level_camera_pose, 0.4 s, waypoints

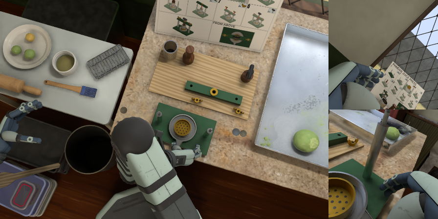R 76 1050 109, 10 88 46, 98 -1 -20, 63, tips 12 2 104, 20 78 105, 5 77 105, -8 34 55. L -316 744 138, 98 -5 19, 19 -12 -97, 81, tips 13 10 103, 18 -89 104, 3 -89 105, -11 -90 102. Base. Camera 1093, 0 98 22, 100 0 0
R519763277510588546598499480063t500500500i500500500m500500500r500500500 L421686284598495519519488403081t500500500i500500500m500500500r500500500 B500500500

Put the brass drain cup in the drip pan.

R518760280509589545598499482065t501500501m500502500r500500499
